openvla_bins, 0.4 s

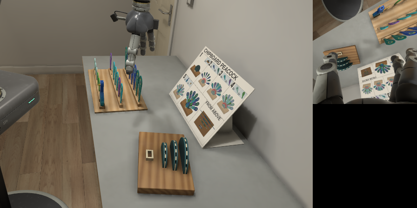R -71 -168 999, -11 84 53, 21 -50 84, 152, tips 0 -93 176, 30 116 164, 0 90 178, -30 116 164. Base. Camera 694, 11 -84 -53

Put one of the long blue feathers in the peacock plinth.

127 127 133 128 129 128 240 128 136 128 128 130 126 128 120 128 128 130 126 128 128 128
